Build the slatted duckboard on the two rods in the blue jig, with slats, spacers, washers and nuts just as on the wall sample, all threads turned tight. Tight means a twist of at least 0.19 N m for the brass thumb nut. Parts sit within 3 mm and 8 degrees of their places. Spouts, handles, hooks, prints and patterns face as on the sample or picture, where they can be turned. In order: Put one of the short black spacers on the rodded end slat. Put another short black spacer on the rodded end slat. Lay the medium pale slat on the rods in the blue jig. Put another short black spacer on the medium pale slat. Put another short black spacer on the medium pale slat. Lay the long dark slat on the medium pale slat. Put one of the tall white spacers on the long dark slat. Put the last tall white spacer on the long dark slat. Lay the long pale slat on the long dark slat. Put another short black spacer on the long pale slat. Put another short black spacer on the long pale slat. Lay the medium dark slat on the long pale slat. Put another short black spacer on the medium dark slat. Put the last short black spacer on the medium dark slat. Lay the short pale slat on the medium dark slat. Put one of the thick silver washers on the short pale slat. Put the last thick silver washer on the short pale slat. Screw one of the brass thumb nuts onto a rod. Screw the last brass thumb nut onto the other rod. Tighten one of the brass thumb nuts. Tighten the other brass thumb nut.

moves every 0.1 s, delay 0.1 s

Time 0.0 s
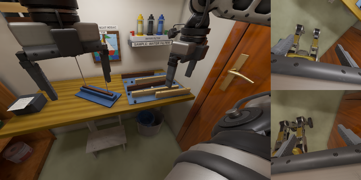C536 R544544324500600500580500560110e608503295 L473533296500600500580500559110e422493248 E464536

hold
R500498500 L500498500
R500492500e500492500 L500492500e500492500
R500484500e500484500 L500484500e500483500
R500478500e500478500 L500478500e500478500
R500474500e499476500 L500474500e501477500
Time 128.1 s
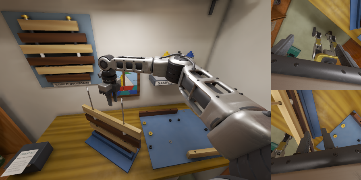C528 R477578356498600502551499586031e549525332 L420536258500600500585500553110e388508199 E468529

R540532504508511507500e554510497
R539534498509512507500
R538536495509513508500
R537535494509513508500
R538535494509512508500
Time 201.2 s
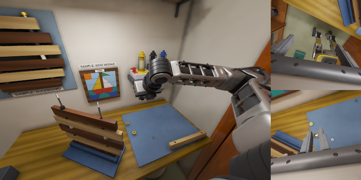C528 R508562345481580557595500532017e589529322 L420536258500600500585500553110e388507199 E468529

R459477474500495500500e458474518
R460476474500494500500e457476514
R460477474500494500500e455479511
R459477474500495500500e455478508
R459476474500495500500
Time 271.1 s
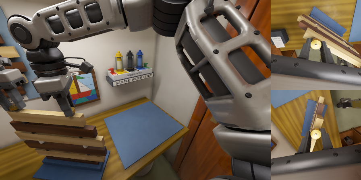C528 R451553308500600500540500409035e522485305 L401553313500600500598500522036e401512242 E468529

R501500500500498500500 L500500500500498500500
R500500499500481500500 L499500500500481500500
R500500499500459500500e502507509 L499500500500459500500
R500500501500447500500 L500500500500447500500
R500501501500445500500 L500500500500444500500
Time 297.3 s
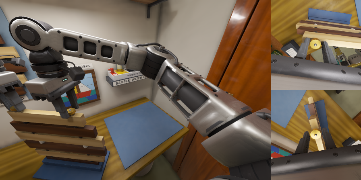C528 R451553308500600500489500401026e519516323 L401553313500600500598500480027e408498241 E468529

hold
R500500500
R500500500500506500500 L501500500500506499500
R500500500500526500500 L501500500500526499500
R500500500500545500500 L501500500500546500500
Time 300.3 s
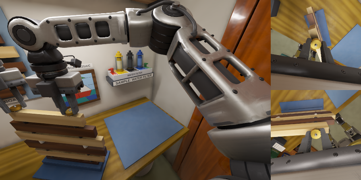C528 R451553308500600500600500505024e523495314 L401553313500600500576500565026e400513242 E468529

L501500500499551500500
L501500500500531500500
L501500499500512500500
L500500500
hold
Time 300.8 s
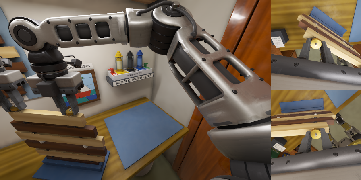C528 R451553308500600500600500505024e523495314 L401554313500600500597500522026e400513242 E468529

hold
R500500500501500500510 L500500500500500500510
L500500500500500500509
hold
hold
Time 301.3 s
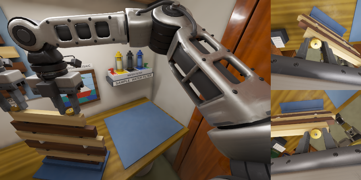C528 R451553308500600500600500505034e523495314 L401554313500600500598500522035e400513242 E468529

R500500500500496500500 L500500500500495500500
R500500500500479500500 L500500500500477500500
R500500500500462500500e501507505 L500500500500460500500
R500500500500455500500 L500500500500453500500
R500499500500454500500 L500500500500451500500
R501500500500454500500e500509506 L500500500500451500500
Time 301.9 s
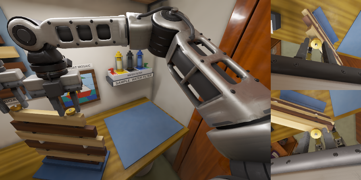C528 R451553308500600500583500556034e523499317 L401553313500600500569500572035e400513242 E468529

R500500501500454500500 L500500500500451500500
R500500501500453500500 L500500500500451500500e502494500
R500500500500458500500 L500500500500451500500
R500500500500475500500 L500500500500451500500
R500501499500491500500 L500500500500451500500
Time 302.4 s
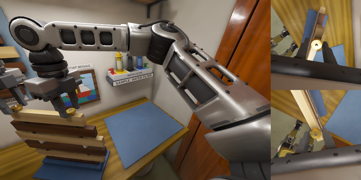C528 R451553308500600500517500599034e522504319 L401554313500600499485501599035e401510242 E468529

L500500500500451500500
R500500500 L500500500500451500500
L500500500500451500500
L500500500500455500500e502494498
L500500500500473500500
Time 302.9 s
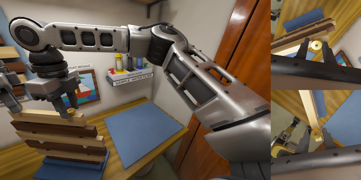C528 R451553308500600500514500599034e522504320 L401554313500600499413501550035e402509241 E468529

L500500500500491500500
hold
R500500500500500500465 L500500500500500500465
hold
hold
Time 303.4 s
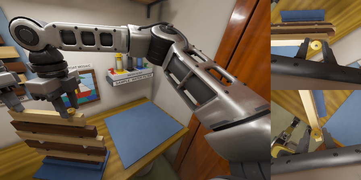C528 R451553308500600500514500599026e522504319 L401554313500600500406500535026e402508241 E468529

hold
R500500500500504500500e499496498 L501500500500504500500
R500500500500520500500e500493496 L501500500500520500500
R500500500500537500500 L501500500500536500500
R500500500500544500500 L501500500500544500500
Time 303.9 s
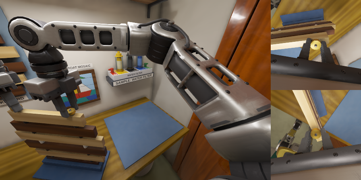C528 R451553308500600500540500592027e523502318 L401553313500600500419500558026e402509241 E468529

R500500500500544500500e501490495 L501500500500545500500
R500500500500544500500 L501500499500545500500
R501500500500544500500 L501500499500545500500
R501500501500545500500e501491494 L500500500500544500500
R501500501500541500500 L500500500500540499500
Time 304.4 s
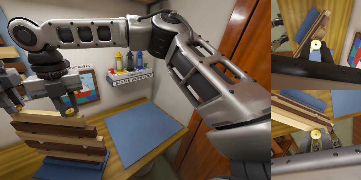C528 R451553308500600500594500535024e523497316 L401554313500600500487500599025e401511241 E468529

R500500501500526500500 L500500499500525500500
L500500499
hold
hold
R501500500500501500515 L500500500499501500516
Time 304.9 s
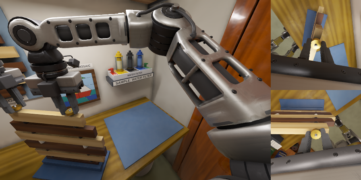C528 R451553308500600500599500514025e523496315 L401554313500600500508500600025e400511241 E468529

hold
R500500500 L500500500500501500500
hold
R500498500 L500498500
R500492499 L500492500
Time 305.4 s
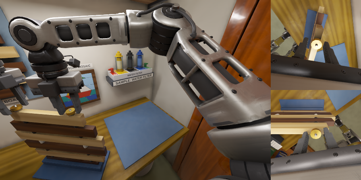C528 R451553308500600500599500513040e523496315 L401553313500600500509500600041e401511242 E468529

R501484500500500500520 L500484499500500500519
R506475504 L500475493
R513472511e514489498 L499472483
R525479520e525491504 L498479469
R535489528e534497510 L497489457
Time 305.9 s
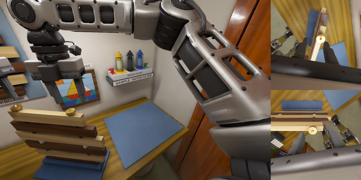C528 R457542313500600500599500513060e529492315 L400542305500600500509500600041e399507236 E468529

R539493531 L496494451
R539494531 L496494450e482498454
R538494530 L496494452
R534494527 L497494456
R525496521 L498496468
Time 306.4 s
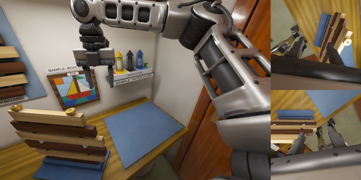C528 R477538329500600500599500513060e548494320 L398539280500600501509500600060e389506212 E468529

R516498513e513499500 L498498480
R507499506e506498499 L499499491
hold
hold
hold
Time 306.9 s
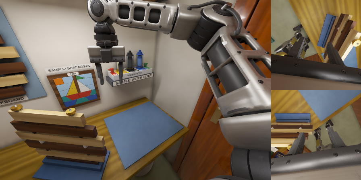C528 R481538332500600500599500513060e551494320 L398538275500600500509500600060e388507207 E468529

hold
R500501500
hold
hold
hold
hold
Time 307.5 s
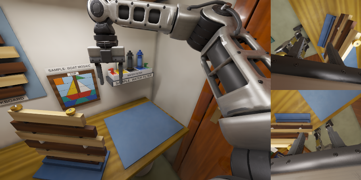C528 R481538332500600500599500513060e551494320 L398538275500600500509500600060e388507207 E468529

hold
hold
hold
hold
hold
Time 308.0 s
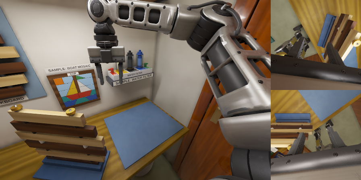C528 R481538332500600500599500513060e551494320 L398538275500600500509500600060e388507207 E468529

done
